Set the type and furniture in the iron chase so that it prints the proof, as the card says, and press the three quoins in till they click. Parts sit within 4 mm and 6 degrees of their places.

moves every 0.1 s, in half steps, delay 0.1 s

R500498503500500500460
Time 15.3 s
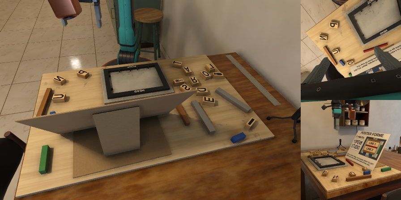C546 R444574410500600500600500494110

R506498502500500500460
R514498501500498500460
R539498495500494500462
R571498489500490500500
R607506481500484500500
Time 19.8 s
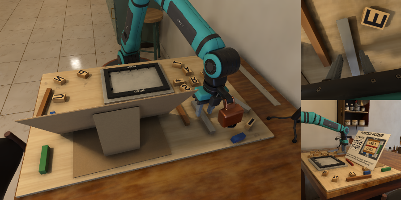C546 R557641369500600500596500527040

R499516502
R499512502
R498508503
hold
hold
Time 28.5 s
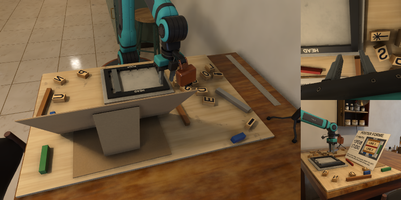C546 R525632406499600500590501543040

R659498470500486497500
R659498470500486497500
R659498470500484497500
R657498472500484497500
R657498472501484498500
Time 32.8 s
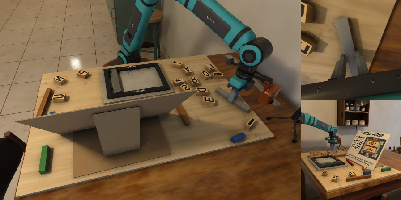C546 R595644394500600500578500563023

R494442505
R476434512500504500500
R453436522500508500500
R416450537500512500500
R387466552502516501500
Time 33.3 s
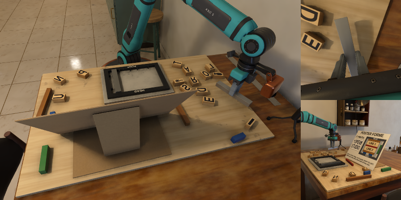C546 R592634395500600500579500561023

R364480562502520501500
R355488568502522501500
R349494569502522501500
R349496569503522502500
R349496569503522502500
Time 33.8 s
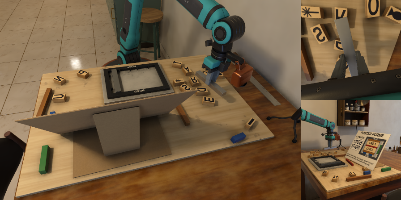C546 R563630407500600501587499549023

R349496569502522504500
R349496569500522503500
R349496569500522503500
R352496568502520501500
R359498566503520502500
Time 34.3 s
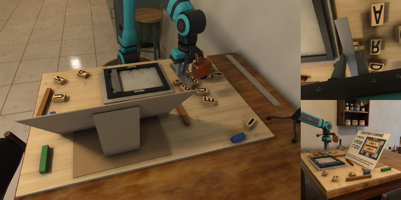C546 R536630419499600503593500536023

R383504554503516502500
R411510540502514501500
R446516524
R472516514
R488510506
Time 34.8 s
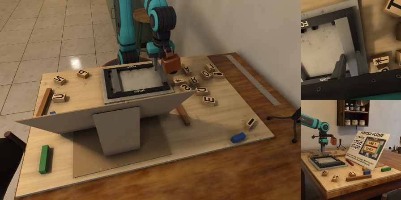C546 R513632429500600504597499525023

hold
hold
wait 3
R502498501
hold
hold
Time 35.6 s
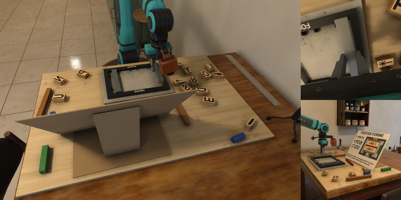C546 R512633429499600504597500525023

hold
R499508502501500498500
R498518499501500496500
R498522499
R498518499501500496500
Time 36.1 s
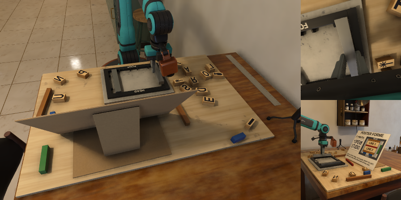C546 R512635429500600505597498525023

R500508497
R501504496
R501504496497500500500
R500506500496500499500
R502508501493500500500
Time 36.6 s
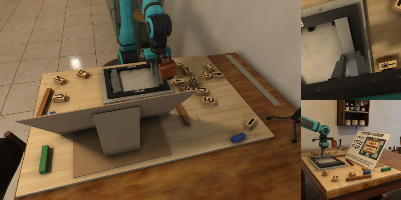C546 R512638428502600505597497525023

R503508502492500497500
R503506502494500498500
R503502502
hold
hold
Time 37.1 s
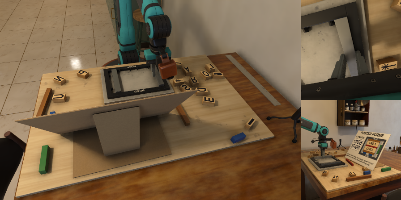C546 R513640428503600501597497525023

hold
R502498501500500500510
R502498501500500500505
hold
hold
hold
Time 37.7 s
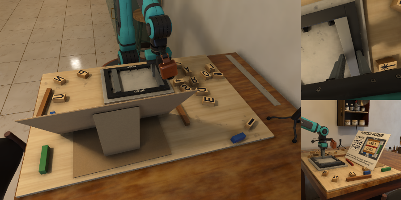C546 R513640428503600501597497525028

hold
R499488502
R499478502
R500464500
R503458492
R513460467
R525470438499498502506
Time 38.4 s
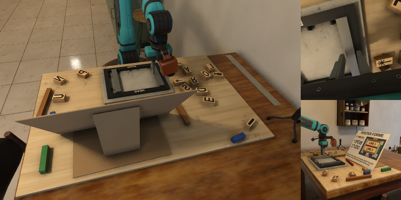C546 R513635428503600501597497525028

R541482400499496502500
R552492376
R560496359499496502500
R562498353499496502500
R562498353499496502500
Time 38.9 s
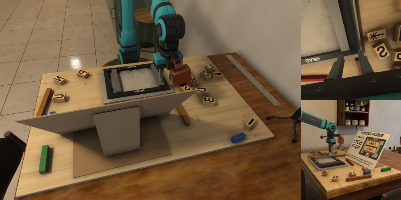C546 R523632406502600501596498527034

R558498358499496502500
R547498382499496502500
R535498411
R522498449
R509496474
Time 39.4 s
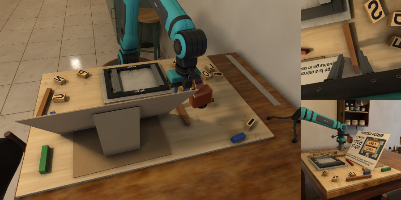C546 R534632381500600501595500530034

hold
hold
hold
hold
R499508502
R499520502
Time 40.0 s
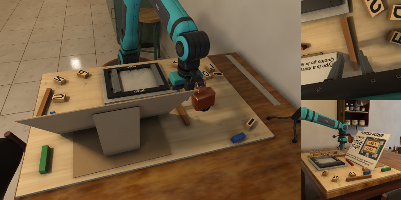C546 R535632379500600500595500530034

R499534502
R499540502
R498538503
R498534503
R498528503
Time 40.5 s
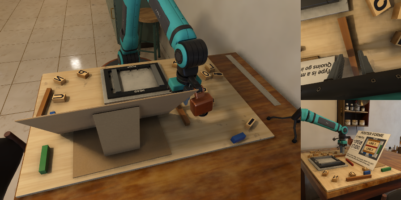C546 R535640379500600500595500530034

R499526502
R499520502
R499512502
hold
hold
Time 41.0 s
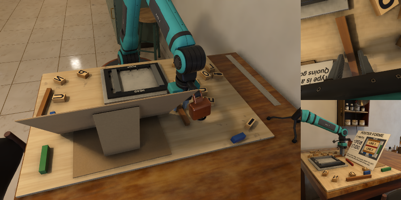C546 R535644379500600500595500530034

R499498502499500502466
hold
R499496502
hold
hold
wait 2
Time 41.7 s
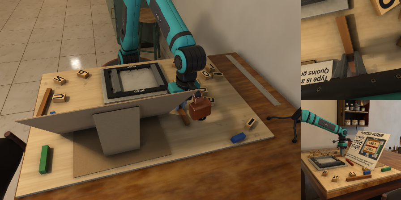C546 R535644379499600500595500530017

hold
hold
R496496502
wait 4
R499486502
R499476502
R499458502498498499500
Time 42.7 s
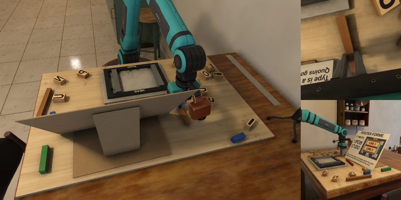C546 R534643379499600500595500530017

R496444505498496499500
R483438512500482500500
R466438525500466500500
R441452541500440500500
R420466555500418497500
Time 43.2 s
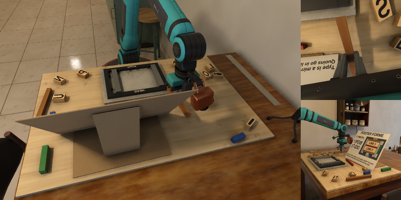C546 R531633381500600500591500541017

R405482566500402497500
R397490569500394497500
R394496573498390499500
R394496573498388499500
R397498572500390497500
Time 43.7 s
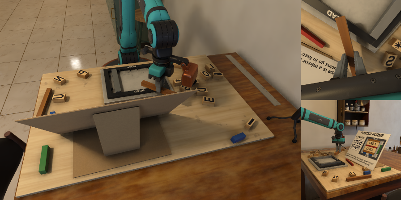C546 R512630393502600499543500590017

R401498568500396497500
R416502557501412498500
R436506544501434498500
R461510528502460501500
R481514515502480501500
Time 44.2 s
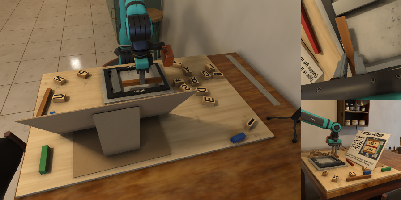C546 R495631405504600501481500598017

hold
hold
hold
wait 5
R503508502498500499500
R505516504497500498500
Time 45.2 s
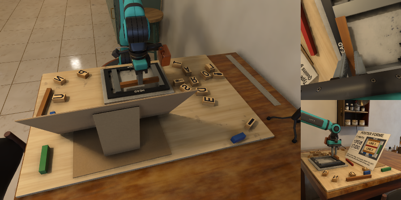C546 R493632406504600501475500597017

R503520502
R502516501
R497508500
R494504501
R494506501498500503500
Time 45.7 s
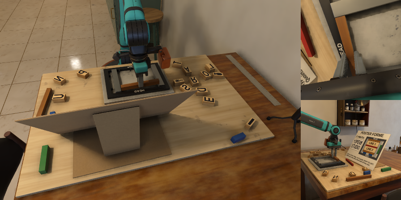C546 R494636406505600500475501597017

R497510500498500506500
R500514500
R503516500498498506500
R503514500
R501510498
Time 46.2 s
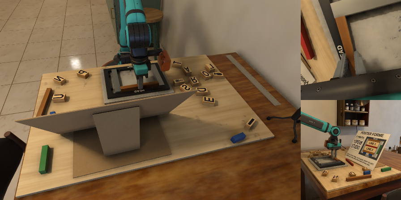C546 R493639405501600499475501597017

hold
hold
hold
hold
R500498503500502500510
R500498503500502500505
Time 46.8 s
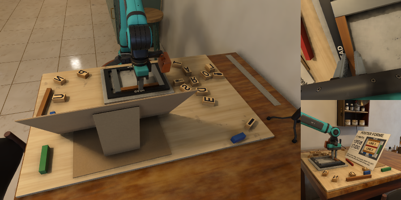C546 R493640405501600499475501597017

hold
hold
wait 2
R500488500
R500478500
R498464499
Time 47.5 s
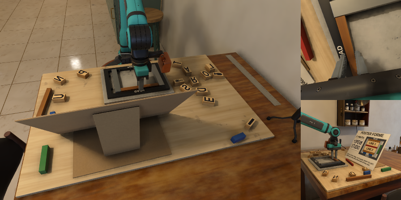C546 R494640405501600499475501597022

R495456494
R484460475500504500500
R472468451500508500506
R457482424502514501500
R446490403502518501500
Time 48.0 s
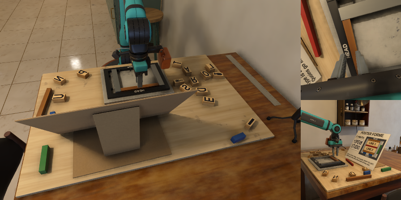C546 R492633401501600499477501597028

R439496393502520501500
R439498393502520501500
R448498410500516500500
R459498431499512502500
R476498459
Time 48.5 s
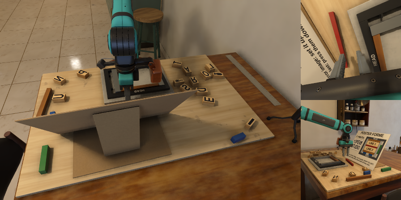C546 R481632381500600501490499599028

R487498480499504502500
R495496494
hold
hold
hold
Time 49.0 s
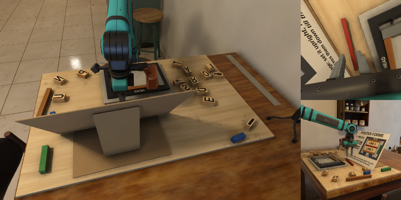C546 R478632375500600500493500600028

R502510501
R502522501
R500536500
R499540502
R499538502
R500534503
